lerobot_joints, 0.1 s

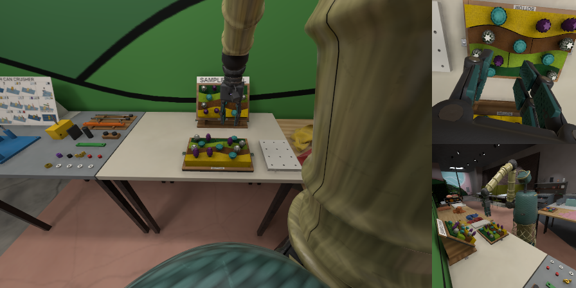R joints 168 -10 -22 122 18 -51 11, 564 -340 218, 1 0 -100, 66 75 1, 43. Torso joints 528. Base. Head -28 41. Camera 124 -40 535, 67 -35 -65, -47 -88 0
{"j1.pos": 167.5, "j2.pos": -9.6, "j3.pos": -21.6, "j4.pos": 121.5, "j5.pos": 17.6, "j6.pos": -51.0, "j7.pos": 10.7, "grip.pos": 38, "t1.pos": 528.5, "forward.pos": 0.0, "left.pos": 0.0, "turn_left.pos": 0.0, "pan.pos": -27.9, "tilt.pos": 40.9}

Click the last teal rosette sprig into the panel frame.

{"j1.pos": 168.0, "j2.pos": -9.2, "j3.pos": -22.8, "j4.pos": 122.2, "j5.pos": 16.4, "j6.pos": -51.1, "j7.pos": 9.9, "grip.pos": 38, "t1.pos": 527.9, "forward.pos": -0.1, "left.pos": 0.1, "turn_left.pos": 0.0, "pan.pos": -27.9, "tilt.pos": 40.9}
